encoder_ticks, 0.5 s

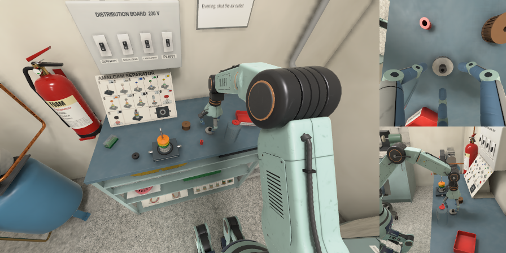R joints 3 25 82 1 61 -1, 536 -26 61, 0 1 -100, 100 -4 0, 69, tips 0 -43 146, 37 21 147, -37 21 147. Torso joints 161. Base. Head -11 46. Camera 60 194 573, 68 -14 -72, -20 -98 0
2082,2336,2986,2063,2742,2036,69,0,-43,146,37,21,147,-37,21,147,161,0,0,2048,1917,2570

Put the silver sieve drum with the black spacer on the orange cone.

2080,2349,2995,2059,2719,2042,70,0,-43,146,37,21,147,-37,21,147,161,0,0,2048,1915,2570
